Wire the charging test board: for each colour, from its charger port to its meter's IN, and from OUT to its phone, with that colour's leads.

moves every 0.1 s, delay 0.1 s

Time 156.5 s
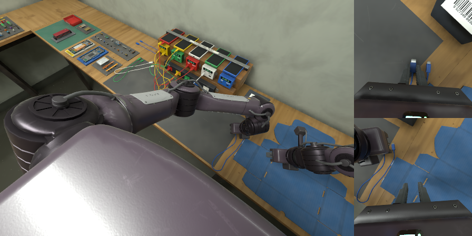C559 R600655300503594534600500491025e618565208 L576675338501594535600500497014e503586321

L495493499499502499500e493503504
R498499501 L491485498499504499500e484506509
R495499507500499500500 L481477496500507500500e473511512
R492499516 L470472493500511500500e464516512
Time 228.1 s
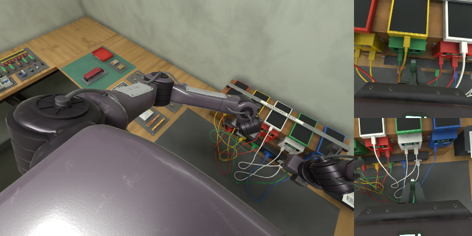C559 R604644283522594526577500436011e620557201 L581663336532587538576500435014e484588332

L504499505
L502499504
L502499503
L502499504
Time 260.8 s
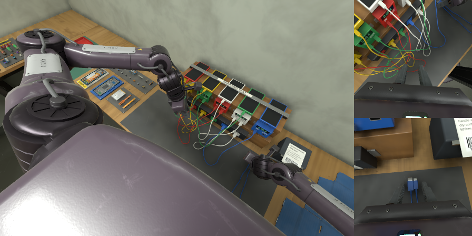C559 R598689305532587538576500436044e608587218 L513643345534594497492500400028e418559335

hold
R499498499 L501499498
R500490499 L506496497500497499500
R501480499 L513491495500494499500
R501468498497501502500 L523482493500489498500
R501461497494501505500e506489500 L533475491501485497500
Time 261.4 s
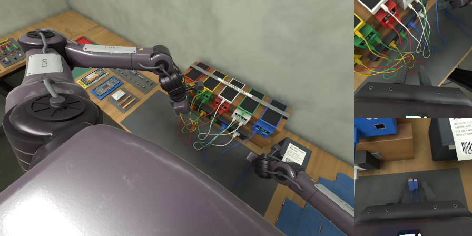C559 R598684305532587538576500436044e609586216 L515642344535594499496500400028e419559336

R504466496492500507500 L539472489501482497500
R506478495490500508480 L543474489501479497500
R504494496 L545482488501478496500
R502506498 L546492488501477496500
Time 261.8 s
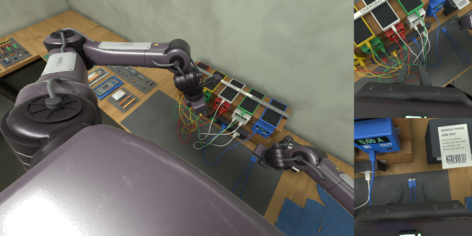C559 R599671304524593528576500435044e611582217 L532631340538592510523500403028e432563342

R500508498499500500500 L544508488502478496500
L540522488502479496500e555518502
R499499499 L534535490502481497500
L529544492502484498500
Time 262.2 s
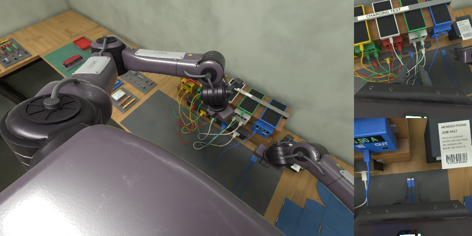C559 R599673303523594526576500435024e610583218 L551634335538589524554500416028e455569345

L523550492501486498500
L519552494501488498500e524524486
L514549496502491498500e519519487
L510541497502493498500e515516489
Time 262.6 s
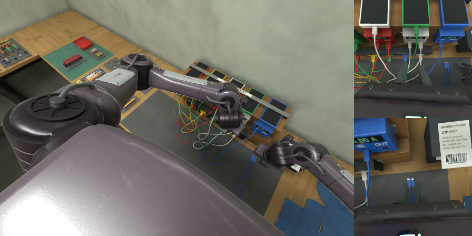C559 R599673303523594526576499435024e610583218 L562654332534588534571500429028e470581340

L505530498501495499500e510511492
L502518499
L499509500500499500500
hold
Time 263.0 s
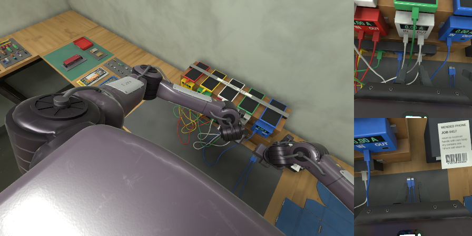C559 R599673303523594526576499435024e610583218 L566668332532587538576501435028e474586336

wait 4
R499499500
hold
L499499499
hold
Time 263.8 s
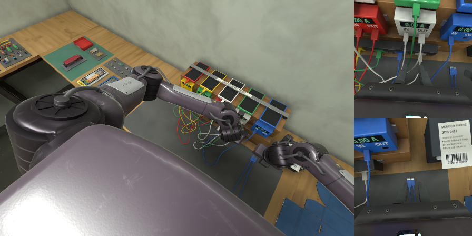C559 R599673303523594526576499435024e610583218 L566669332532587538576500435028e475586336

hold
R498501497500500501511
R498503495
R498506492
R497510490501499500500
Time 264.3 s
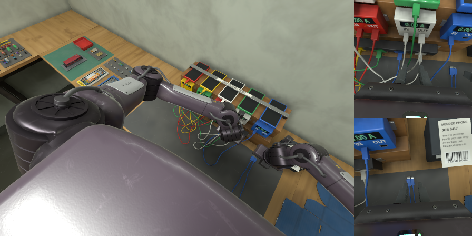C559 R599674302522594526576500435025e610583217 L566669332532587538576500435028e475586336

R496515489
R496517488500499500500
R497517489
R498517491500499500500
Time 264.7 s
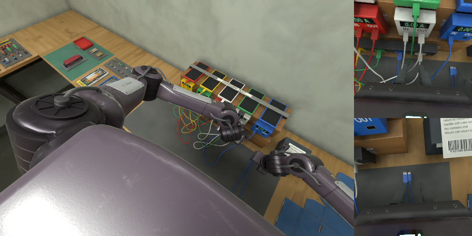C559 R597681298521594526577500436035e610585214 L566669332532587538576500435028e475586336

R498515495
R498513497e498503505
R498510499
R498506501
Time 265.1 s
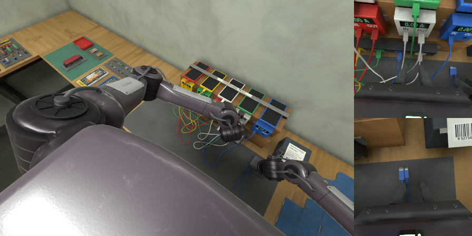C559 R597688296521594527577500437035e609586213 L566669332532587538576500435028e475586336

R489503508
R482500515
R485500513
R496500505
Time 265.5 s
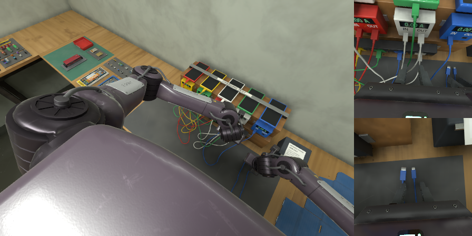C559 R592689300521594527577501437035e607589217 L566669332532587538576501435028e475586336

R508500494
R515500490
R516499496
R512498506
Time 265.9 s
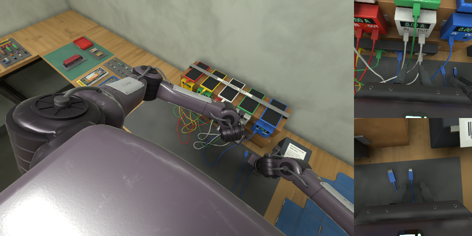C559 R596689298521594526577500437035e607588216 L566669332532587538576500435028e475586336

R508500510
R506501510e497498512
R503500506
hold
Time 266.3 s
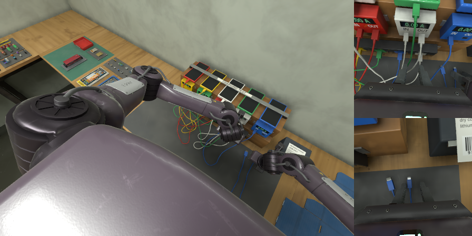C559 R600690302521594527577500437035e607588218 L566669332532587538576500435028e475586336

hold
R499500499500500500464
hold
hold
hold
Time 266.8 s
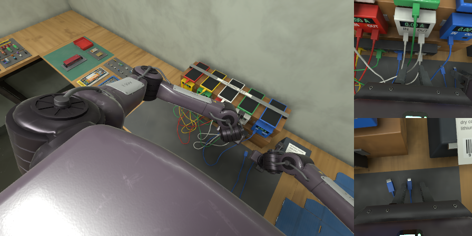C559 R600690302521594526577500437035e607588219 L566669332532587538576500435028e475586336

hold
hold
hold
hold
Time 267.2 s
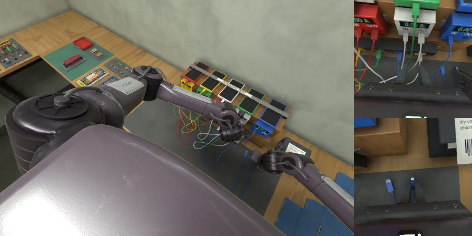C559 R600690302521594526577500437011e607588219 L566669332532587538576501435028e475586336

hold
hold
R494495492 L501492499
R488487482 L502482497500500499500
R488473472 L505468494
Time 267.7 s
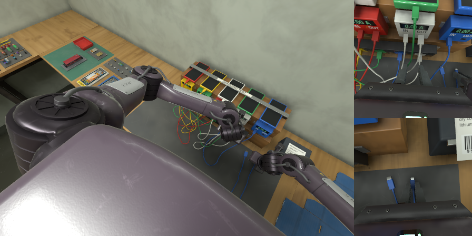C559 R598688300521594526577500437011e607587218 L566667331532587538576500435028e475586336

R492460465 L508457490500501500500e513495500
R506455462e517476465 L514450486e524492498
R521461462e514472462 L519451483500501500500e532491494
R535487466e508478463 L528466477
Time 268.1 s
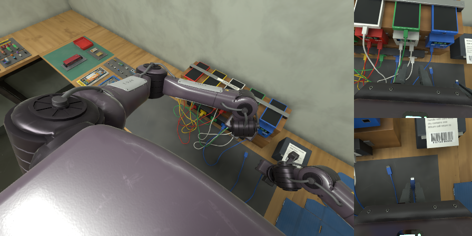C559 R599671285521594527578500437011e614580204 L572648327534586538575499434028e480584336

R543514471e502488470 L534488471500501501500
R540528477e499497481 L533514471
R531529483e498502491 L528535475
R519522489 L522546479
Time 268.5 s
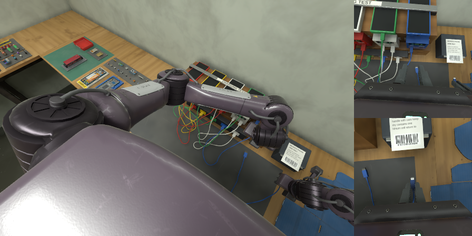C559 R615678274521594526577501437010e614574191 L585647316533587537575500433028e495583329

R511512494 L519547483
R504505497500500499500 L515542486
L512535488
L508525491500501499500
